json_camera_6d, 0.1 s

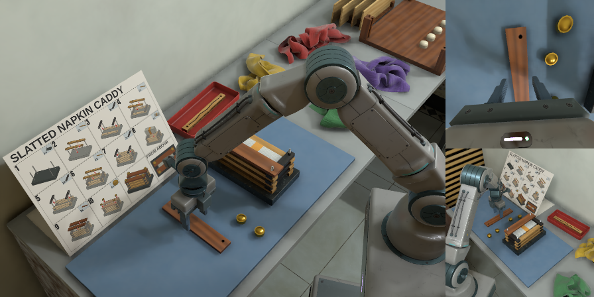R -71 175 1258, -1 69 72, 65 -54 53, 54. Base. Camera 1091, 0 -68 -73
{"arm": {"position": [-0.071, 0.175, 1.258], "rotation": [-0.757, -0.478, 0.446, 0.654, -0.544, 0.526], "gripper": 0.054}, "base": [0.000, 0.000, 0.000]}

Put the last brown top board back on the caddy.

{"arm": {"position": [-0.071, 0.184, 1.268], "rotation": [-0.751, -0.483, 0.451, 0.660, -0.540, 0.522], "gripper": 0.054}, "base": [0.000, 0.000, 0.000]}
